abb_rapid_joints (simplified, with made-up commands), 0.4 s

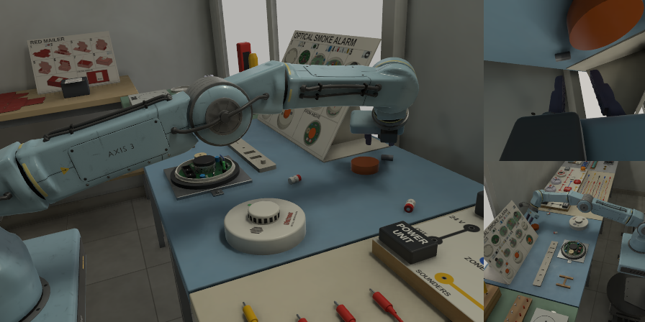R joints 2 73 -2 26 18 72 95, 861 69 58, 39 49 -78, -77 63 1, 36. Torso joints 440. Base. Camera 301 -621 384, 28 88 -38, 94 -34 -9
MoveAbsJ [1.5,72.6,-2.4,25.6,17.6,72.3,95.0], v10, fine, tool0;
g_MoveTo 36.0;
Set_torso [440.1];
Set_base [0.0,0.0,0.0];

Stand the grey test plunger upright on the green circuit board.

MoveAbsJ [0.3,73.8,-3.0,27.4,22.2,59.8,105.9], v80, fine, tool0;
